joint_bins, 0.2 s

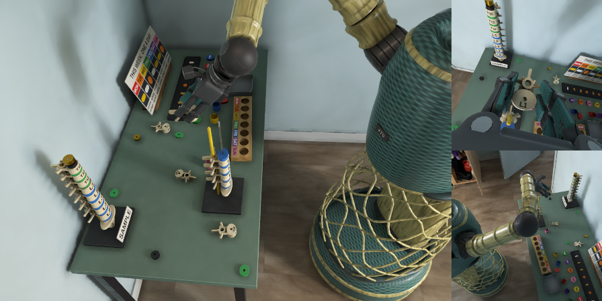R joints 142 32 51 115 -93 -74 101, 747 -152 419, 57 -30 -76, -46 -89 1, 43. Torso joints 567. Base. Camera 800 554 1063, -13 -63 -77, -96 28 -7

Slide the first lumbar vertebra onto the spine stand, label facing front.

135 127 135 139 133 126 128 74 127 128 128 128
